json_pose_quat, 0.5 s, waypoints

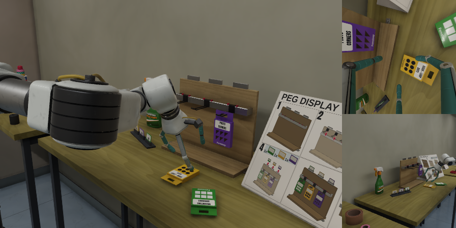R 586 -338 82, 55 15 -82, -83 21 -51, 108, tips 0 -60 199, 52 30 199, -52 30 199. Base. Camera -67 -1004 485, 63 73 -27, 76 -65 1
{"arm": {"position": [0.586, -0.338, 0.082], "rotation": [0.271, -0.615, 0.730, -0.124], "gripper": 0.108, "thumb": [0.000, -0.060, 0.199], "index": [0.052, 0.030, 0.199], "middle": [-0.052, 0.030, 0.199]}, "base": [0.000, 0.000, 0.000]}

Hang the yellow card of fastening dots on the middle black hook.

{"arm": {"position": [0.575, -0.330, 0.047], "rotation": [0.001, -0.747, 0.665, 0.001], "thumb": [0.000, -0.061, 0.199], "index": [0.053, 0.030, 0.199], "middle": [-0.053, 0.030, 0.199]}}
